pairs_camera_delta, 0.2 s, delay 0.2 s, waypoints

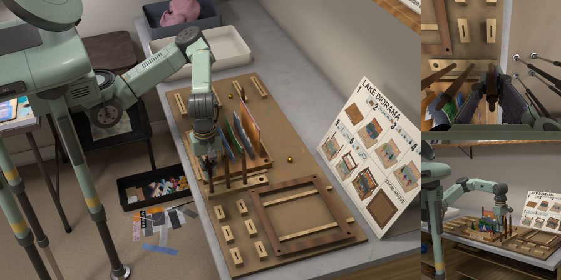R -3 96 1479, 9 77 63, -96 23 -15, 11. Base. Camera 1126, -9 -77 -63

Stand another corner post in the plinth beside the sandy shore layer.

position x=-2 y=-14 z=-11 rotation rx=-0.1 ry=+0.1 rz=+0.0 grip=-11 | base forward=+0 left=+0 turn_left=+0.0
